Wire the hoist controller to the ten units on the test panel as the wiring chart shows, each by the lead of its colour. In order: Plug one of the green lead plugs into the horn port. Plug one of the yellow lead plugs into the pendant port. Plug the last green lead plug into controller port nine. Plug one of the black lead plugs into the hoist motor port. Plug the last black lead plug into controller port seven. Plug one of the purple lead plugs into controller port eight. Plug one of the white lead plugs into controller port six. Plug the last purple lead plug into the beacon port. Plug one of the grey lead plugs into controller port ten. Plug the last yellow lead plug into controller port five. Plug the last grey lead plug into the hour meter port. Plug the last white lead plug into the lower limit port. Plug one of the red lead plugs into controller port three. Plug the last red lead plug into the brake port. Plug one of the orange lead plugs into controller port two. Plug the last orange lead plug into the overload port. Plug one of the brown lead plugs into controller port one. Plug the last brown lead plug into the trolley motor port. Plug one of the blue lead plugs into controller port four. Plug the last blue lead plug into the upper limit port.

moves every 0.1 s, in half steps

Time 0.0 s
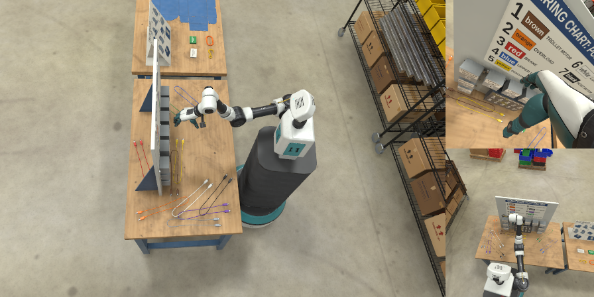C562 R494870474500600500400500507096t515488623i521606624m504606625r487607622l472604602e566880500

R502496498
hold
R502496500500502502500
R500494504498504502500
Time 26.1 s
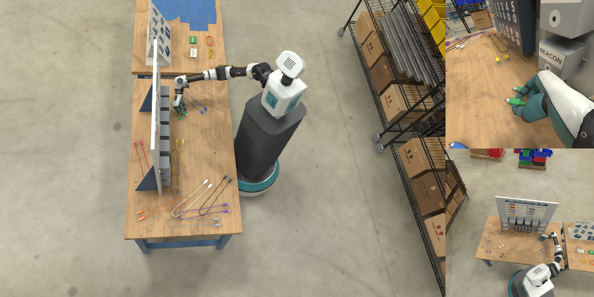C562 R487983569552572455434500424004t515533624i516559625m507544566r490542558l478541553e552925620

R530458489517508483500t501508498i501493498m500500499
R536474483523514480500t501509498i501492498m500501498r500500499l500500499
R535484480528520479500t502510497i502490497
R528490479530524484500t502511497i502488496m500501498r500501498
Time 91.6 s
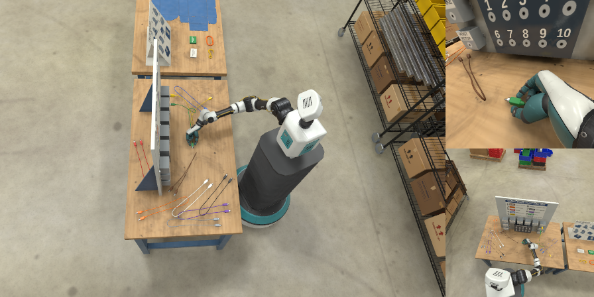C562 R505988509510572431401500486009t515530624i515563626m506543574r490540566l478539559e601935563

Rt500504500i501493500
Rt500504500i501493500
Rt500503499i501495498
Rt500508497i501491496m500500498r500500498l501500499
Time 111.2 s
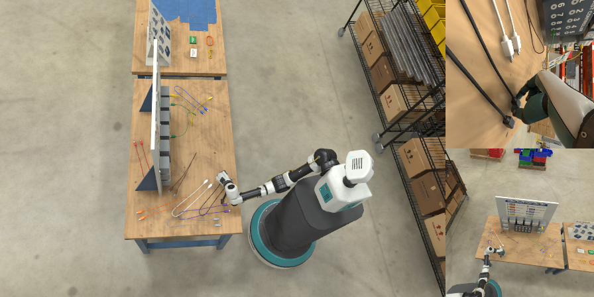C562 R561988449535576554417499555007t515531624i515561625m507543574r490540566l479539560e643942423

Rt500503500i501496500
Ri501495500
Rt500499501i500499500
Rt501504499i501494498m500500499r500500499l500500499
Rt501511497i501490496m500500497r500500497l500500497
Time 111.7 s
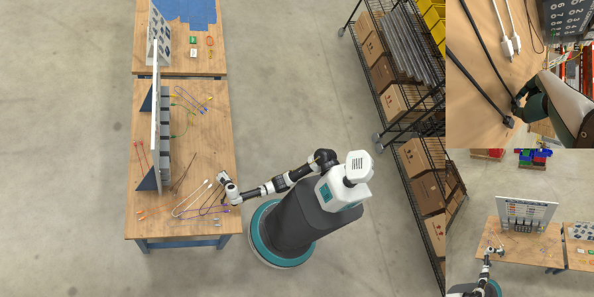C562 R561988449535576554417499555005t515531624i516558625m507543574r490540565l479539559e643942423

Rt502514495i502487495
Rm500500497r500500497l501500497
Rt501514496i502487496m500500497r500500497l501501497
Rm500500497
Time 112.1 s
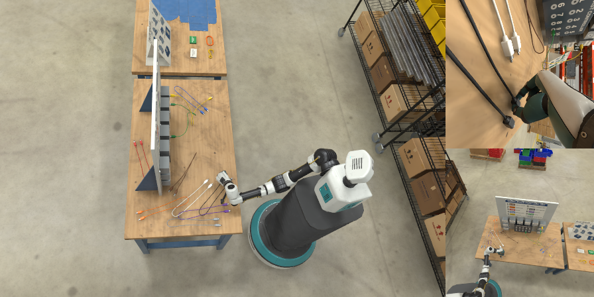C562 R561988449535576554417499555003t515532624i516557625m507544570r491540561l479540555e643942423

Ri502487495m500500497r499500497l500500498
Rm500500497l500500498
Rm500500497r500501497l500500498
R502484500t502521493i503481492m500500497r500501498l500501498
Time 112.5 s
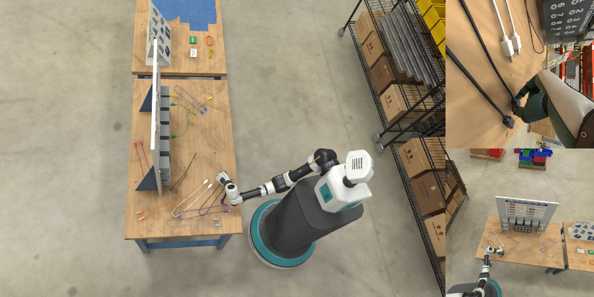C562 R561988449535576554417499555003t515532624i516557625m507544566r490541558l479540553e643942423

R504462499t503524491i504477490m500500497
R502438498t503525490i505476489m500501498r500501499l500501499
R501422494500498500500m500501498l500501499
R496412491502494500500r500501499
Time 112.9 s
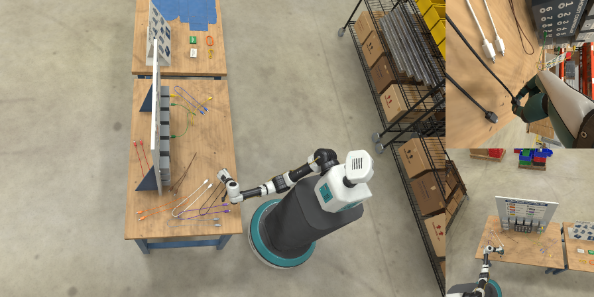C562 R561975448534577554416499554003t515533624i516557625m507545563r490542557l478542551e643942423

R492406483506490499500
R491402477506486499500
R490400475506484501500r499501499
R489400478508484500500
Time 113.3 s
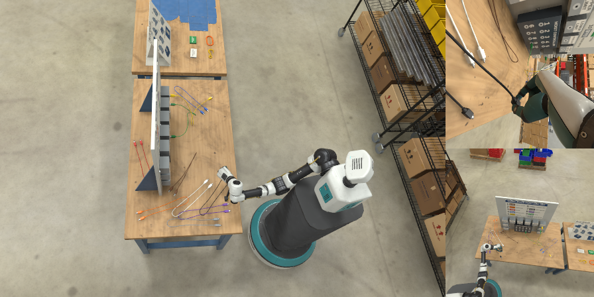C562 R558955444529574561411497545003t515533624i516557625m507545563r490542556l478542551e641940419

R489404478508484498500
R489400478508484498500
R491402477506484501500
R490402475506484501500
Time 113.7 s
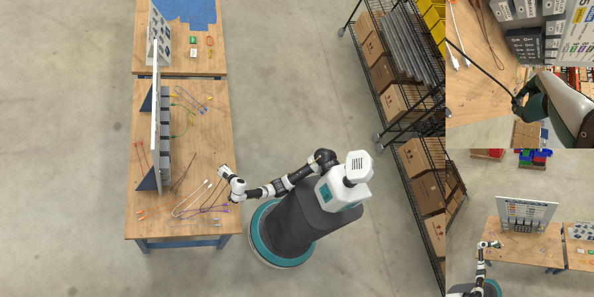C562 R555937441522571567407496536003t515533624i516557625m507545563r490543556l478542551e637936414

R491402477508484500500
R491402477508484498500
R489402478506484499500
R489400478506484501500
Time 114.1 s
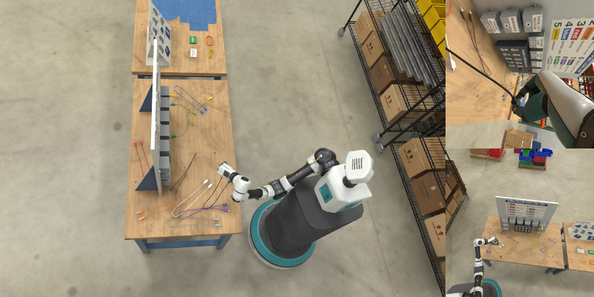C562 R552917436515568572403495524003t515533624i516557625m507545563r490543556l478542551e632928408

R491400477506484501500
R491402477506484501500
R491402477506484501500
R491402477508482500500
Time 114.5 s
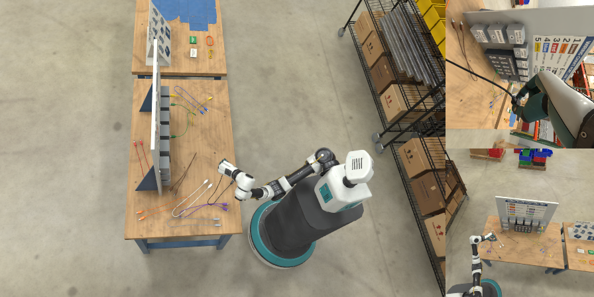C562 R549895431505564577401494511003t515533624i516557625m507545563r490543556l478542551e626918403

R491402477508484500500
R491400477506484501500
R491400477506484499500
R491402477506482499500
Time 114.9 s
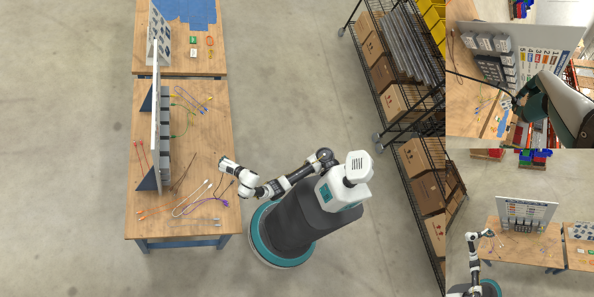C562 R546875427496560580400495499003t515533624i516557625m507545563r490543556l478542551e621906400

R491402477506482501500
R491402479506484501500
R491402479506484501500
R491400477506484501500
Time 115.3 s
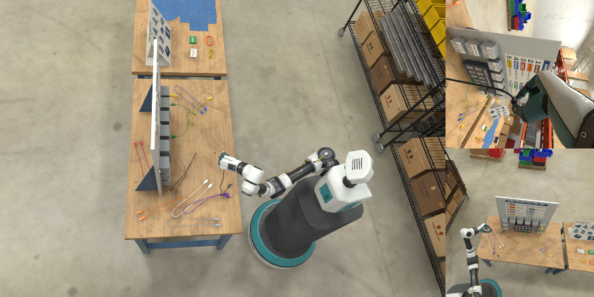C562 R543855423486556582401495487003t515533624i516557625m507545563r490543556l478542551e617891398

R491400477506484501500
R493400477506484501500
R493402479506482501500
R491400479506482501500
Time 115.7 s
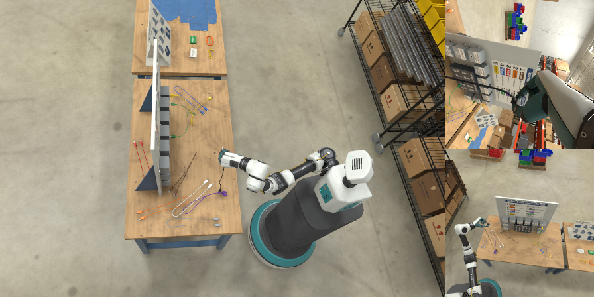C562 R540834419477552582403497475003t515533624i516557625m507545563r490543556l478542551e615874397

R491402479506484501500
R491402479506484501500
R493406479506482501500
R494414481506484501500
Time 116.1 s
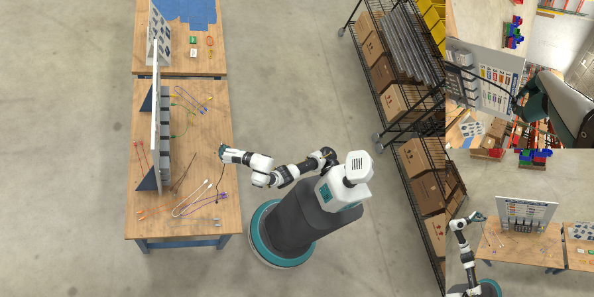C562 R537815415468548581407499464003t515533624i516557625m507545563r490543556l478542551e617854399

R494422483504486501500
R495434485504488501500
R497442486504490501500
R499458488502492502500
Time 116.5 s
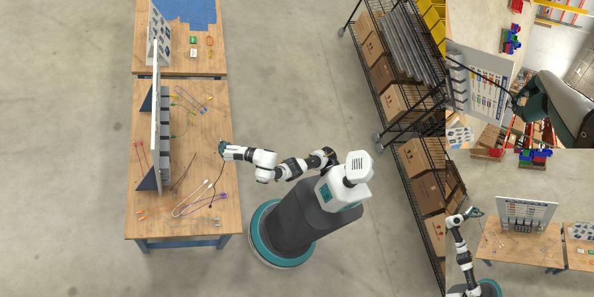C562 R535802412462546580410500457003t515533624i516557625m507545563r490543556l478542551e623837401

R503478493
hold
hold
hold
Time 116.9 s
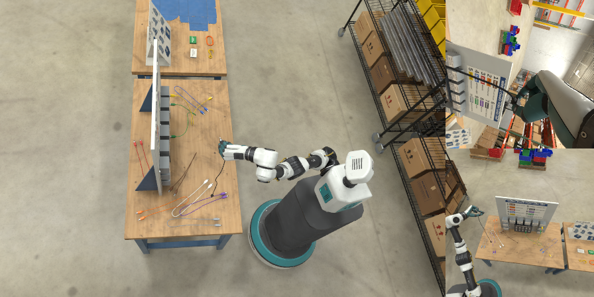C562 R535801411461546580410500456003t515533624i516557625m507545563r490543556l478542551e624834402

hold
hold
hold
hold
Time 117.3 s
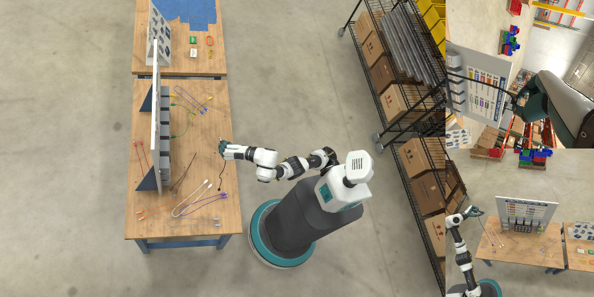C562 R535801412460546580410499456003t515533624i516557625m507545563r490543556l478542551e624834402

hold
hold
hold
hold
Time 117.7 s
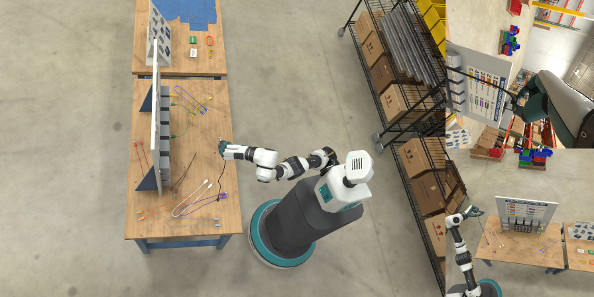C562 R535801411461546580410500456003t515533624i516557625m507545563r490543556l478542551e624834402

hold
hold
hold
hold
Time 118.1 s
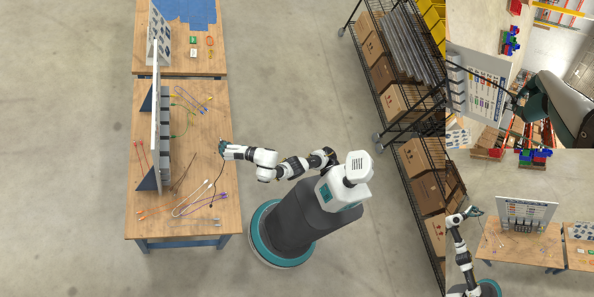C562 R535801411461546580410500456003t515533624i516557625m507545563r490543556l478542551e624834402

hold
hold
hold
hold
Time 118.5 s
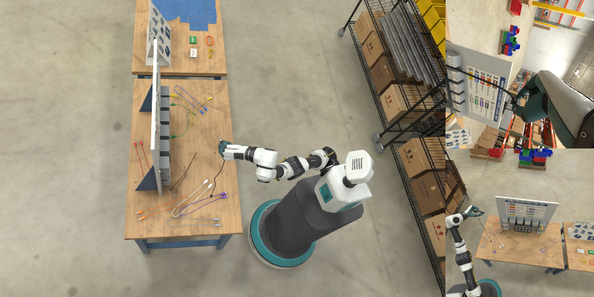C562 R535801411461546580410500456003t515533624i516557625m507545563r490543556l478542551e624834402

hold
hold
hold
hold
